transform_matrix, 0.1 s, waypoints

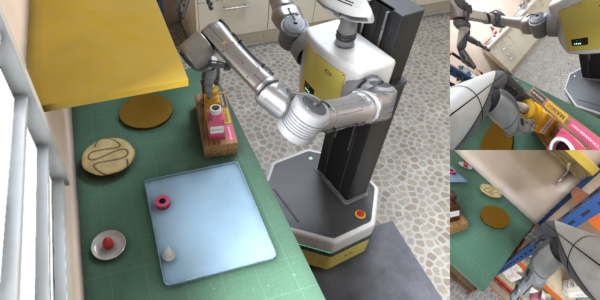R 407 -419 1064, 0 0 -100, 100 0 0, 104, tips 9 -10 133, 25 112 135, 7 113 135, -11 113 131. L 519 -53 995, 0 0 -100, 59 81 0, 41, tips 14 -22 134, 25 -79 136, 6 -79 136, -11 -73 131. Base. Camera 960 938 1815, -31 -63 -71, -90 44 0
right matrix: 0.000 1.000 -0.002 0.407 1.000 0.000 0.000 -0.419 0.000 -0.002 -1.000 1.064; gripper: 0.104; thumb: 0.009 -0.010 0.133; index: 0.025 0.112 0.135; middle: 0.007 0.113 0.135; ring: -0.011 0.113 0.131
left matrix: -0.809 0.587 -0.005 0.519 0.587 0.809 0.000 -0.053 0.004 -0.003 -1.000 0.995; gripper: 0.041; thumb: 0.014 -0.022 0.134; index: 0.025 -0.079 0.136; middle: 0.006 -0.079 0.136; ring: -0.011 -0.073 0.131
base: 0.000 0.000 0.000

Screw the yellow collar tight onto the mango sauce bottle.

right matrix: 0.000 1.000 -0.001 0.406 1.000 0.000 -0.001 -0.418 -0.001 -0.001 -1.000 1.064
left matrix: -0.952 0.305 -0.006 0.519 0.305 0.952 0.000 -0.054 0.005 -0.002 -1.000 0.995; gripper: 0.043; thumb: 0.014 -0.021 0.134; index: 0.025 -0.080 0.136; middle: 0.006 -0.080 0.136; ring: -0.011 -0.075 0.131
